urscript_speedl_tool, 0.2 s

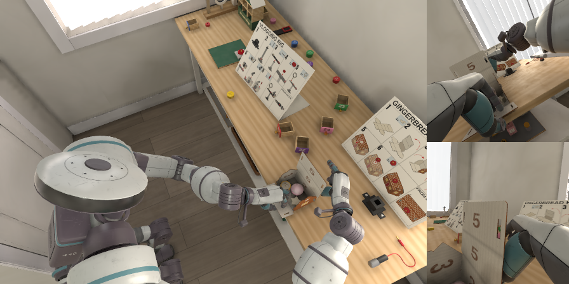R 350 1070 468, -23 73 64, 52 -46 72, 78, tips 21 -9 153, 21 125 154, 9 54 93. L 175 1119 376, 41 91 1, -87 40 -30, 20, tips 21 -30 154, 30 -66 155, 6 -75 154. Base. Camera 1915, -7 85 52, 100 9 0

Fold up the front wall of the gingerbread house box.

speedl(in_tool([0.000, 0.000, 0.000, 0.00, 0.00, 0.00]), a=5) # right
rq_move(87) # right
set_thumb([0.002, -0.005, 0.001]) # right
set_index([0.000, 0.000, 0.000]) # right
set_middle([0.000, 0.000, 0.000]) # right
speedl(in_tool([-0.001, -0.031, -0.015, -0.10, 0.07, -0.12]), a=5) # left
rq_move(250) # left
set_thumb([0.007, -0.063, -0.012]) # left
set_index([0.000, 0.024, -0.012]) # left
set_middle([0.000, 0.022, -0.008]) # left
set_base([0.000, 0.000, 0.00])
